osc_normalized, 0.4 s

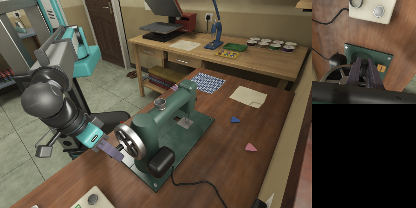R 398 -751 128, 36 8 -93, -69 69 -21, 18. Camera 535 -1058 564, 1 78 -62, 100 -7 -7

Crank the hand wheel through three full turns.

[0.196, -0.195, -0.067, 0.000, 0.000, 0.000, 0.78]
